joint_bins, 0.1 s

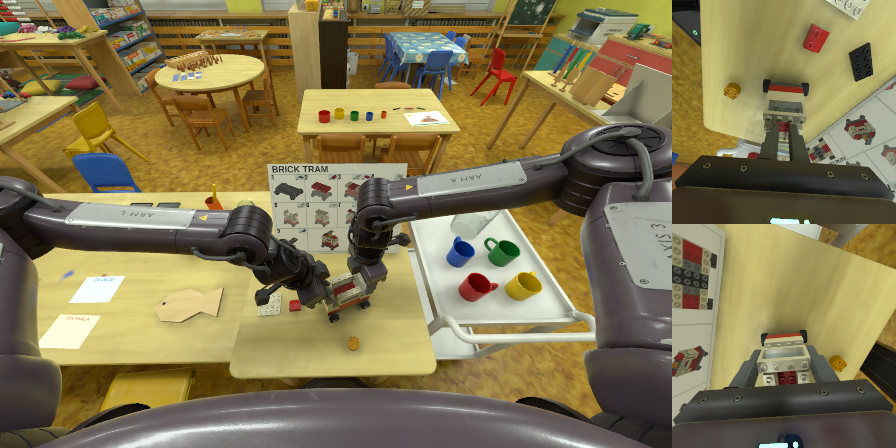R joints 99 25 -115 109 -68 1 61, 408 -78 104, 0 -1 -100, -93 -37 1, 63. L joints 92 41 -108 128 -51 -16 101, 369 20 133, 16 -39 -91, 93 37 0, 13. Torso joints 702. Base. Head -1 50. Camera 133 0 668, 64 -1 -77, -1 -100 0

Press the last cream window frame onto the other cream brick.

127 129 128 129 129 126 127 123 128 128 128 128 128 128 128 30 128 128 128 128 128 128
